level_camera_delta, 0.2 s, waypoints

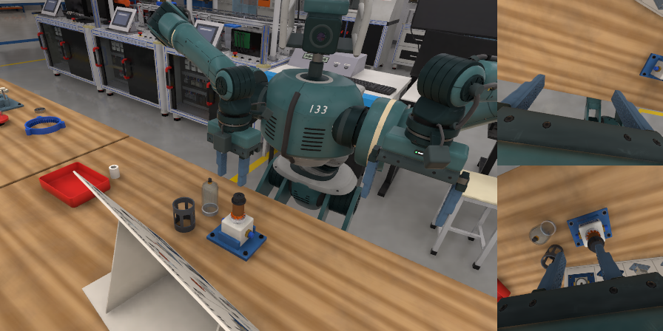R -15 388 595, 0 100 0, 78 0 -63, 49. L 278 316 423, 0 100 0, -83 0 56, 110. Base. Camera 560, 3 52 85, 100 -6 0

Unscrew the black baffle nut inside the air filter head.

R511505486500554500500 L500500500500500500500 B500500500
